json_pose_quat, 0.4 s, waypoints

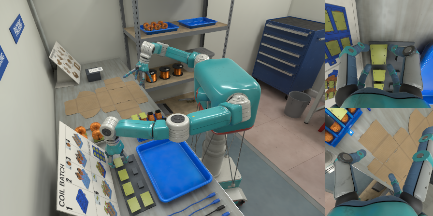R 502 -195 1007, 36 10 -93, 27 -96 0, 75, tips 0 -44 123, 96 0 108, 0 44 123, -96 0 108. L 645 285 835, 0 0 -100, -47 -89 0, 59, tips 0 36 123, 36 0 123, 0 -37 123, -37 0 123. Base. Camera 510 957 1604, -11 -81 -58, -99 15 -2
{"right": {"position": [0.502, -0.195, 1.007], "rotation": [0.024, -0.972, -0.135, -0.190], "gripper": 0.075, "thumb": [0.000, -0.044, 0.123], "index": [0.096, 0.000, 0.108], "middle": [0.000, 0.044, 0.123], "ring": [-0.096, 0.000, 0.108]}, "left": {"position": [0.645, 0.285, 0.835], "rotation": [0.001, -0.971, 0.240, 0.002], "gripper": 0.059, "thumb": [0.000, 0.036, 0.123], "index": [0.036, 0.000, 0.123], "middle": [0.000, -0.037, 0.123], "ring": [-0.037, 0.000, 0.123]}, "base": [0.000, 0.000, 0.000]}

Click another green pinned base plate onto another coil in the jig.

{"right": {"gripper": 0.076}, "left": {"position": [0.645, 0.285, 0.829], "gripper": 0.060}}
